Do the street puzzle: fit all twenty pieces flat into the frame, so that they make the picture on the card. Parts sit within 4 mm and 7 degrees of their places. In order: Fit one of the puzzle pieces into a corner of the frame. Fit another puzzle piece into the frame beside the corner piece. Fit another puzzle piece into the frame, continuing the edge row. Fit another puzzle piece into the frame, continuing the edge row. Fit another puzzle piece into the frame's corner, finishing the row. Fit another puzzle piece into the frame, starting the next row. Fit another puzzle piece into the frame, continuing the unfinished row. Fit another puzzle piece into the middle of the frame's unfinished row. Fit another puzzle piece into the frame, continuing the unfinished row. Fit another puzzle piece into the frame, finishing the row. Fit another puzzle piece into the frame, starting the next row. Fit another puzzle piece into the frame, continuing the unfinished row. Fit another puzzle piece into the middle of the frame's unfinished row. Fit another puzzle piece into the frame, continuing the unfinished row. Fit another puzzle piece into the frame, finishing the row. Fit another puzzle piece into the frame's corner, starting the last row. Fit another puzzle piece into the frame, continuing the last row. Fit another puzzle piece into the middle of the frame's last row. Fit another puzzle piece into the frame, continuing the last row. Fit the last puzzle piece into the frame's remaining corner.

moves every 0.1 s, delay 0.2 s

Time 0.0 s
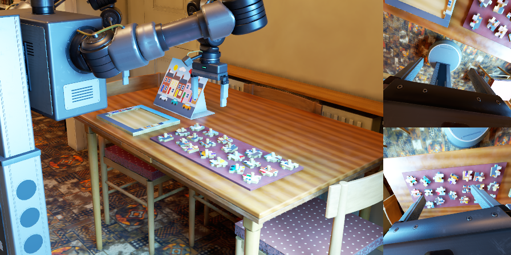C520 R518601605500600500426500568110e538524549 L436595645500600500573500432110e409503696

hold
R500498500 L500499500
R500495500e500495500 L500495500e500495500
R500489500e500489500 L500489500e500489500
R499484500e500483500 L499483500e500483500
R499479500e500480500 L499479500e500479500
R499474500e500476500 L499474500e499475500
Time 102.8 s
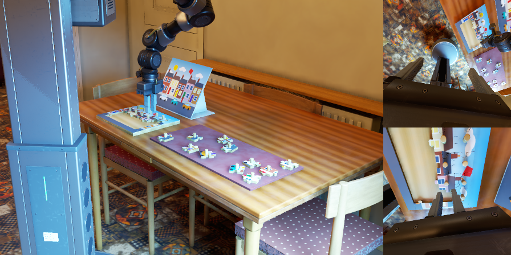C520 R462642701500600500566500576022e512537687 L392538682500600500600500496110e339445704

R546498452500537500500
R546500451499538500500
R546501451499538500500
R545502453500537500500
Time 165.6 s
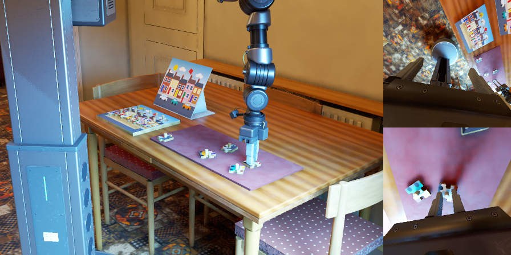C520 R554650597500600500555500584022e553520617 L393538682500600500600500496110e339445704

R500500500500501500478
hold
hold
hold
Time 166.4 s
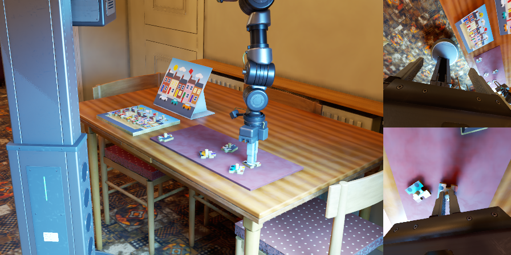C520 R554650597500600500555500583010e553520617 L392538682500600500600500496110e339445704

R489483505501499500500
R478487511
R467491517
R452496524500499501500
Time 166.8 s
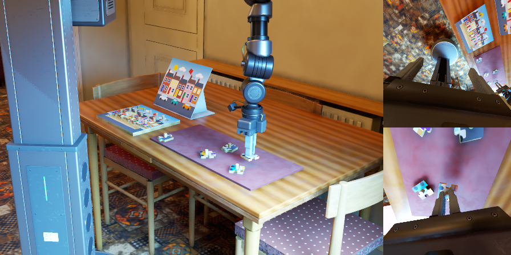C520 R552643598501600500555500584010e555514616 L392538682500600500600500496110e339445704

R443497529
R436498533500498500500
R433498535500498500500
R433498537500498500500
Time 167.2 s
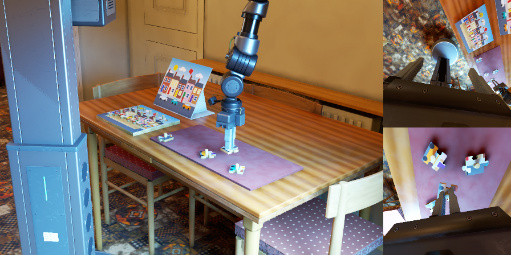C520 R533641608500600501554500584010e555512617 L392538682500600500600500496110e339445704

R434498538500498500500e491530525
R434498540e487535533
R436499541499498500500e482538541
R438499542499498500500e476539549
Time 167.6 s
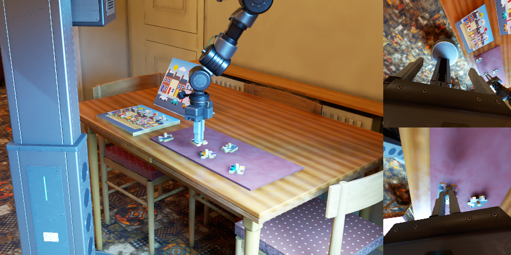C520 R507640622500600501551499586010e553520623 L392538682500600500600500496110e339445704

R438500545e467542560
R440500547500498500500e457540570
R443500548e447534575
R445500550499498499500
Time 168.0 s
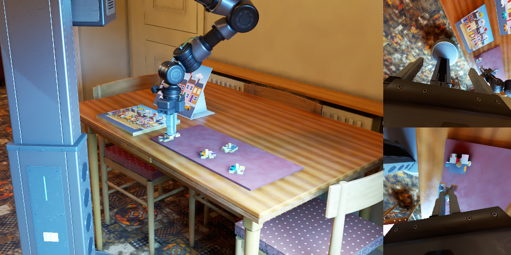C520 R483640639500600501549500587010e545536641 L392538682500600500600500496110e339445704

R446501552499498499500
R447501554
R449501554500498499500
R450501556500498500500
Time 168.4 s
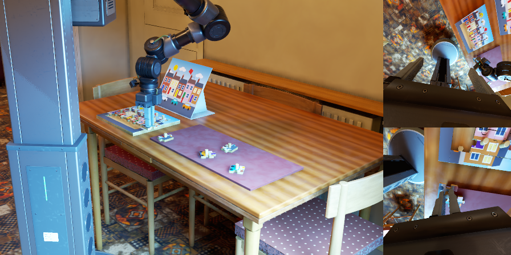C520 R462640659500600500547500589010e523546669 L392538682500600500600500496110e339445704

R451502557500498500500
R452502559
R453502561500498500500
R455502560
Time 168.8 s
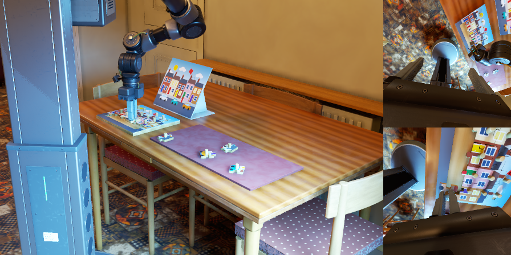C520 R443641681500600500544500590010e502548686 L392538682500600500600500496110e339445704

R458501558500498500500
R464501551
R471501542501499501500
R480502529501499501500
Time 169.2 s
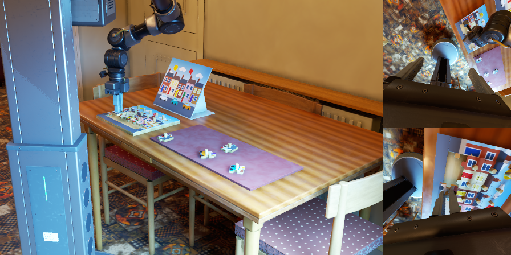C520 R426641705501600499542501591010e482546696 L392538682500600500600500496110e339445704

R487503519
R494506509
R498509503
R500510500
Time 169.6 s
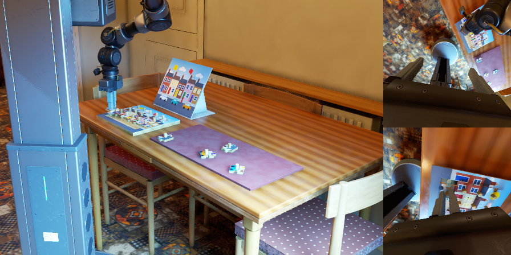C520 R419642716500600500541500591010e470544699 L392538682500600500600500496110e339445704

R500509499
R500506500
hold
hold
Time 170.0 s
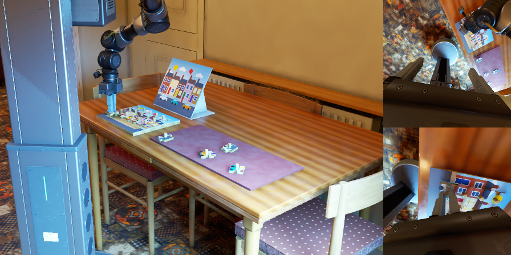C520 R419646716500600500541500591010e468545698 L392538682500600500600500496110e339445704

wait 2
R501501500
R501502500
R501504500
R500505500
R500506499
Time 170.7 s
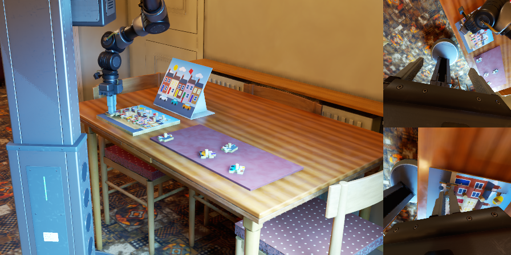C520 R419647716500600500541500591010e468546698 L392538682500600500600500496110e339445704

R500505499
R500505500
R500504500
R500503500
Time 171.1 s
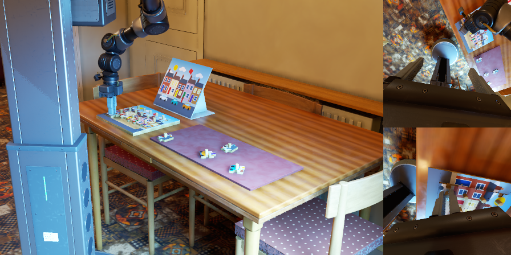C520 R419649716500600500542500591010e468547697 L392538682500600500600500496110e339445704

hold
hold
R500500500
hold
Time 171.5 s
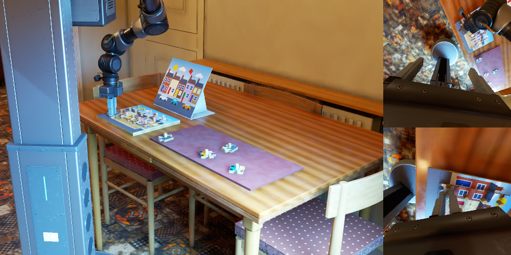C520 R419649716500600500541500591010e467547697 L392538682500600500600500496110e339445704

hold
hold
R500500500500500500512
hold
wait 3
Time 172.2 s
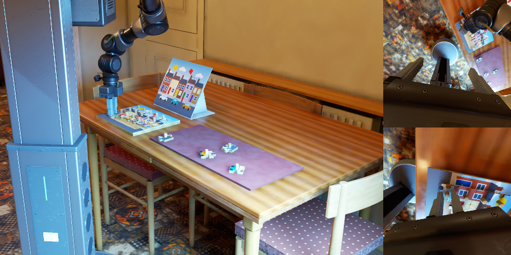C520 R419649716500600500541500591022e467547697 L392538682500600500600500496110e339445704

R500502500
R500503500
R500504499
R500503500
hold
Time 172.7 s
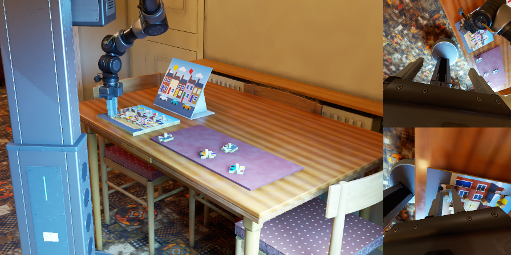C520 R419650716500600500542500591022e467548697 L392538682500600500600500496110e339445704

hold
R500503499500500500500
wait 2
R500496499
R500486499
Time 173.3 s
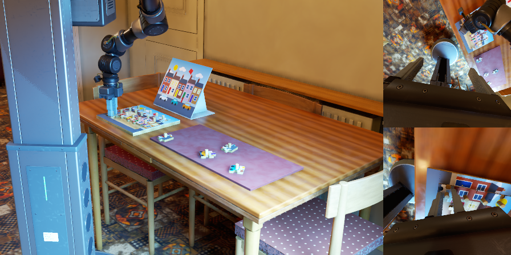C520 R419650716500600500542500591022e467548697 L392538682500600500600500496110e339445704

R503479499
R509479496
R519484490
R530489485
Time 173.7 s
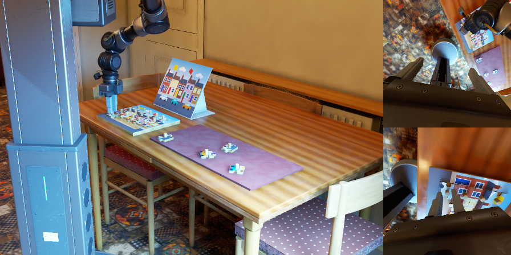C520 R419646716500600500542500591022e469546698 L392538682500600500600500496110e339445704

R543495479
R553497474
R560498469
R564498465
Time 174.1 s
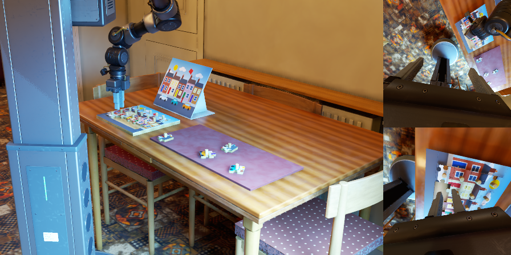C520 R430641710500600500541500591022e482543697 L392538682500600500600500496110e339445704

R564498464
R564498463
R563498462
R562499461
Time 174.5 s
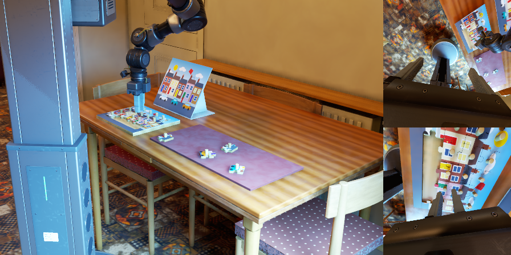C520 R454640698500600500542500591022e507541688 L392538682500600500600500496110e339445704

R560499460
R561500458
R560500456
R559501455
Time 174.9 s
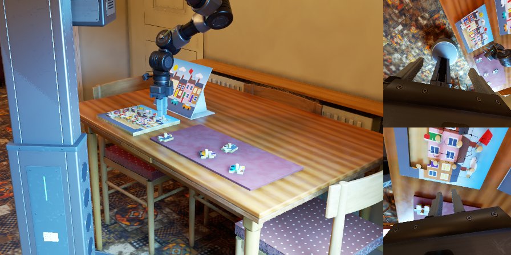C520 R477640683500600500542500591022e529536671 L392538682500600500600500496110e339445704

R557501454
R556501453
R554501453
R555502451
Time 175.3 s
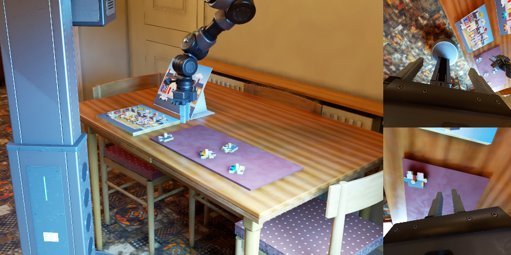C520 R500640665500600500542500591022e545528650 L392538682500600500600500496110e339445704

R553502450
R550502452
R544502457
R537502464
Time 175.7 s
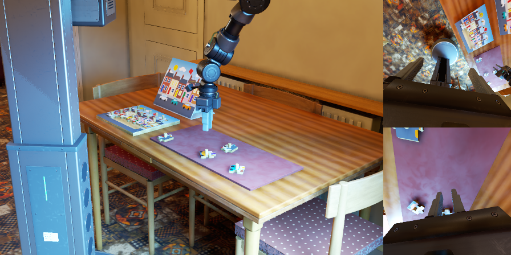C520 R521641646500600500541500591022e553518631 L392538682500600500600500496110e339445704

R527502474
R518503483
R508509491
R503517497
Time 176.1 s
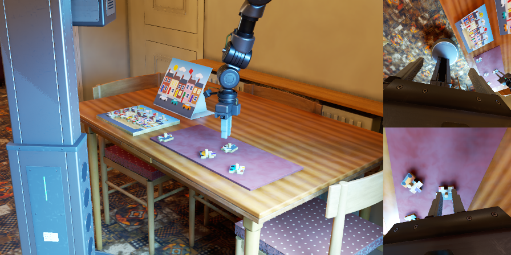C520 R536642631500600500542500591022e555512623 L392538682500600500600500496110e339445704

R500520500e495519513
R500518501
R500511500
R499505499
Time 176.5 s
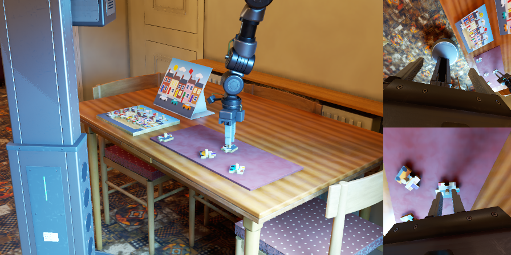C520 R538647629500600500542500591022e554516624 L392538682500600500600500496110e339445704

hold
hold
hold
R500500501500500500478
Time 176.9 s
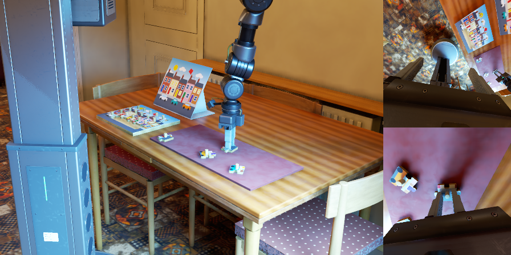C520 R538650629500600500542500591022e553519626 L392538682500600500600500496110e339445704

hold
R500500500
hold
R500497499
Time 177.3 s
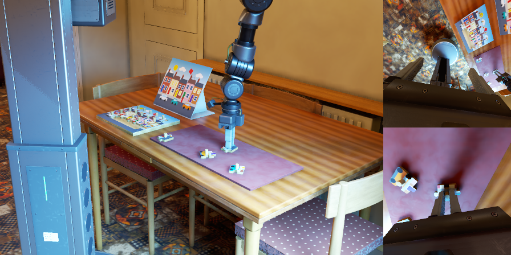C520 R538650629500600500542500591011e553519626 L392538682500600500600500496110e339445704

R500489500
R498482501500501500500
R493480502500503500500
R484484504500506500500
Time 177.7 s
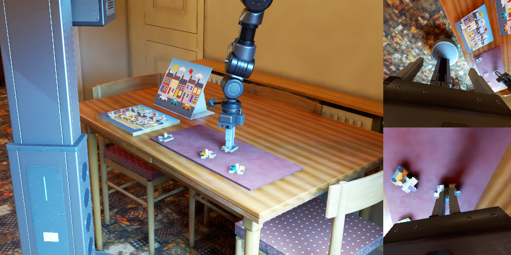C520 R538649629500600500542500591010e554518626 L392538682500600500600500496110e339445704

R472489508500510500500
R459492513500515500500
R446495517500520500500
R436497520500524500500
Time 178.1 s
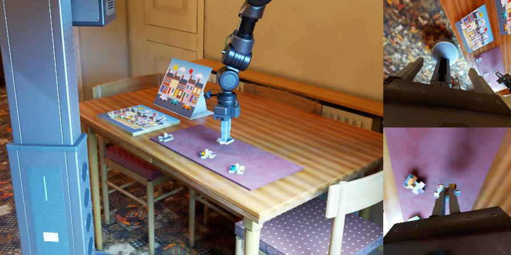C520 R533642631500600500548500588010e555513624 L392538682500600500600500496110e339445704

R430498524500527500500
R429498527500528500500e481537541
R429498530500528500500
R431498533500528500500
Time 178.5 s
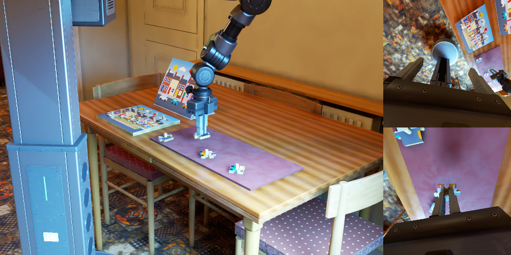C520 R510641638500600500572500569010e552522631 L392538682500600500600500496110e339445704

R434499535499528500500
R436499538499529500500
R438500542499529499500e442530565
R439500546500529499500e438524561
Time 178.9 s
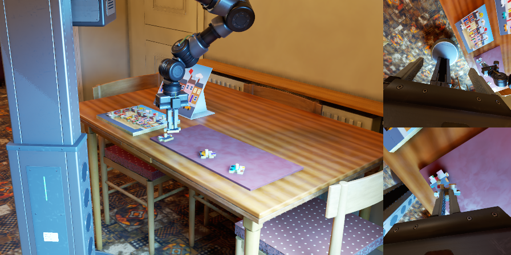C520 R483640651500600501593500538010e540537651 L392538682500600500600500496110e339445704

R442501549500529499500e438517554
R444502552500529500500e441512545
R446502554500529500500
R450502555500528500500
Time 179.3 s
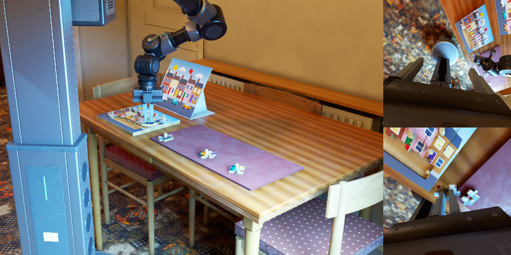C520 R460640668500600500600500501010e518547674 L392538682500600500600500496110e339445704

R451502556500528500500
R456502553500526500500
R462502547500522500500
R471502538501518500500
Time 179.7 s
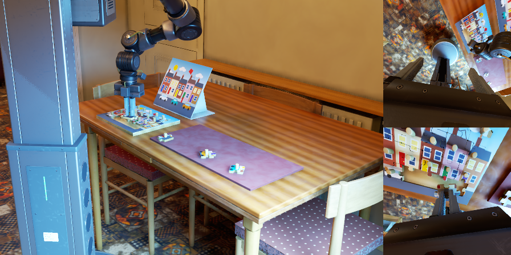C520 R440641690500600500593500463010e497550687 L392538682500600500600500496110e339445704

R480503526501512500500
R489504516501507500500
R495507507
R499510502
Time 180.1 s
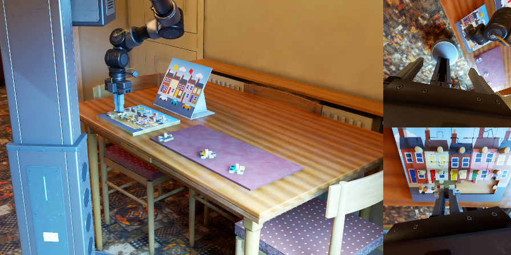C520 R428642706501600500581499441010e482550693 L392538682500600500600500496110e339445704

R500511499
R500508500
hold
R500502500
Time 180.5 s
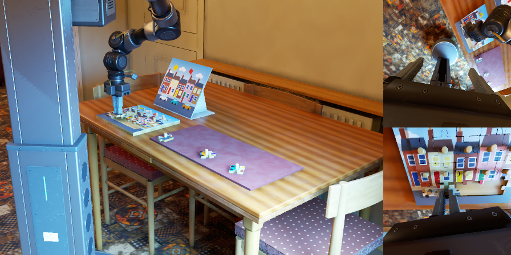C520 R427646707500600500579500439010e480551692 L392538682500600500600500496110e339445704

hold
hold
hold
R500501500
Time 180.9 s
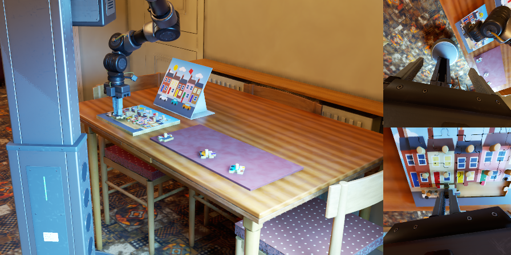C520 R426647708500600500579500439010e480552692 L392538682500600500600500496110e339445704

R500503500
R500505500500501500500
R500506499
R500506499
R500505499
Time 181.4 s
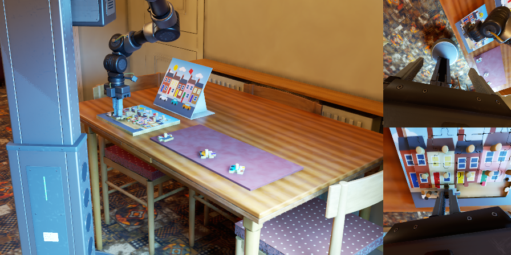C520 R426648708500600500579500439010e479552692 L392538682500600500600500496110e339445704

R500504500
hold
hold
R500501500500500500512
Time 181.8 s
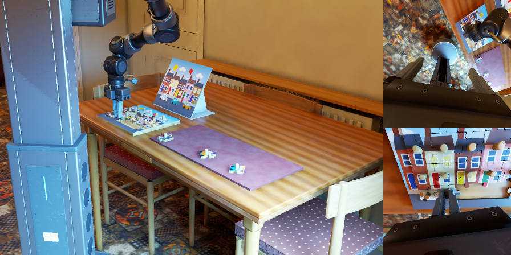C520 R427650707500600500579500439010e479553691 L392538682500600500600500496110e339445704

hold
hold
hold
hold
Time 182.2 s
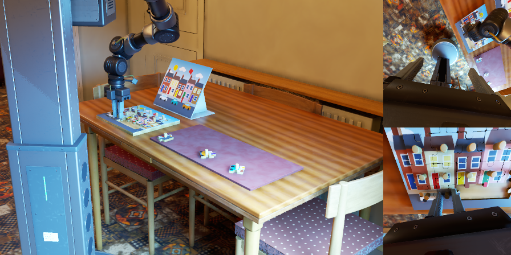C520 R427650707500600500579500439022e479553691 L392538682500600500600500496110e339445704

R500492500
R500484500
R504480498
R510482494
R520487488
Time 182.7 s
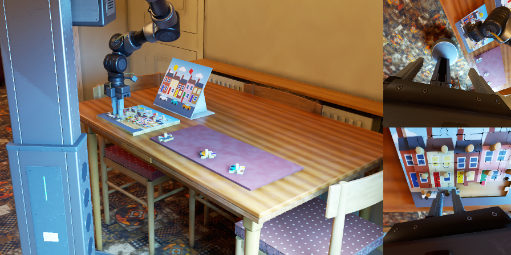C520 R427646707500600500579500438022e480552692 L392538682500600500600500496110e339445704

R531491482
R545495473
R555497466
R562498461e563491471
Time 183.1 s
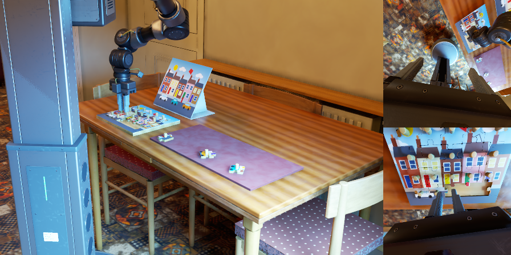C520 R435642702500600501579500439022e489550691 L392538682500600500600500496110e339445704

R564498458
R564498457
R563498455
R562498453
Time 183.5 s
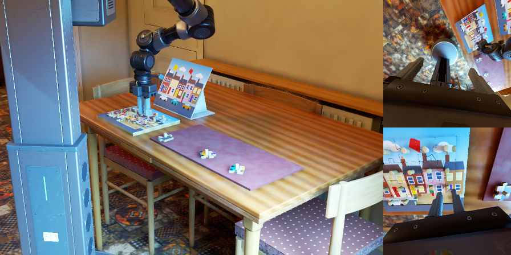C520 R459640687500600501579500439022e512547680 L392538682500600500600500496110e339445704

R559499452
R557500449
R555500448
R554499446
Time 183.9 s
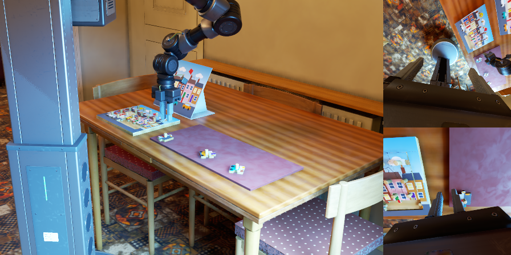C520 R482640669501600500579500438022e534541660 L392538682500600500600500496110e339445704

R551499445
R549500442
R547501440
R545501439
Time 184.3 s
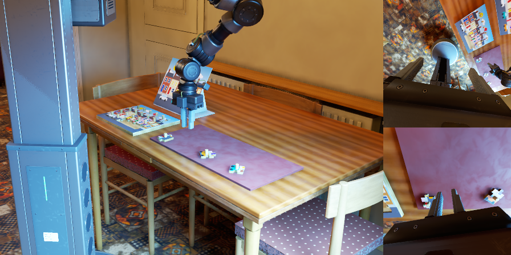C520 R503640647501600500579500438022e549529637 L392538682500600500600500496110e339445704

R543501438
R542502436
R541502434
R538502435
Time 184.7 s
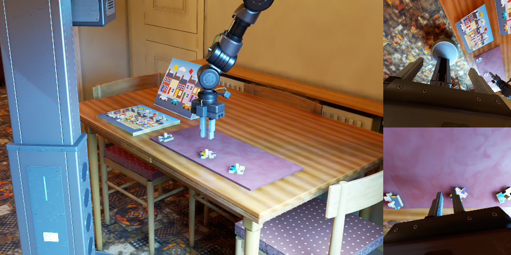C520 R520640623500600500579500439022e554517621 L392538682500600500600500496110e339445704

R536502436
R531502444
R525501453e498509494
R517502467
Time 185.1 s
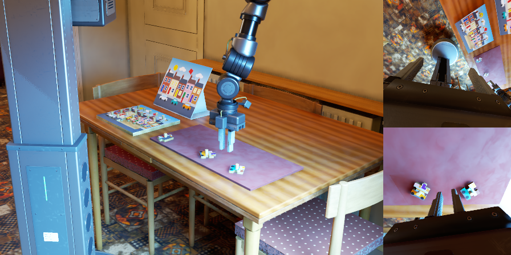C520 R535641598500600500579500439022e555513614 L392538682500600500600500496110e339445704

R511504479
R505510488
R502517495
R500520500
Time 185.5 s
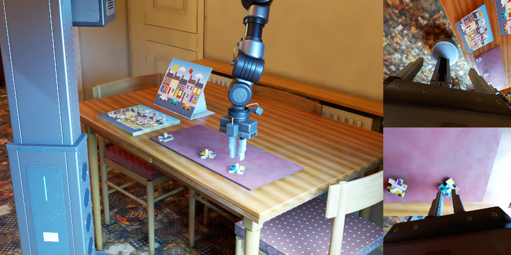C520 R541643586500600500579500439022e554517612 L392538682500600500600500496110e339445704

R500518500
R500511500
hold
hold
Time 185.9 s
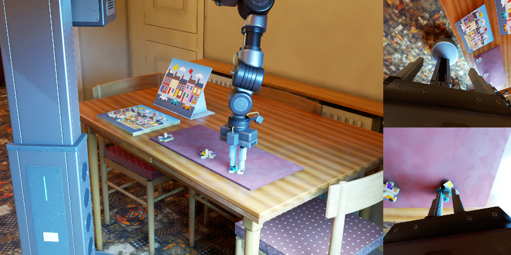C520 R541650585500600500579500439022e552524612 L392538682500600500600500496110e339445704

hold
R499500500500500500478
hold
hold
hold
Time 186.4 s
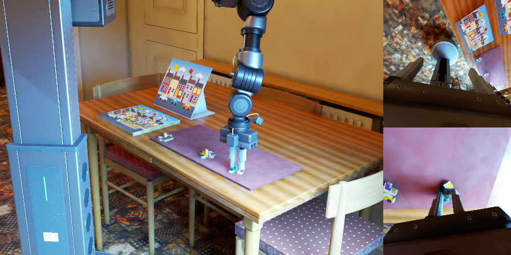C520 R541650585500600500579500438014e552525612 L392538682500600500600500496110e339445704

R500496500
R500488500
R498481501
R494480504500499500500
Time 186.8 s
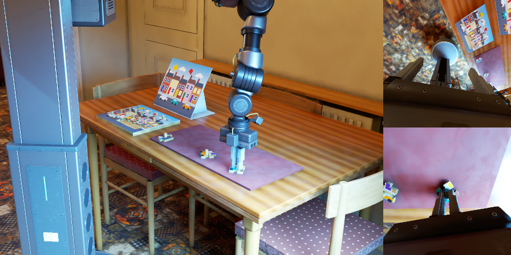C520 R541649585500600500579500439010e552525612 L392538682500600500600500496110e339445704

R486484508500497500500
R476489514500495500500
R464493520500493500500
R452496528500491501500
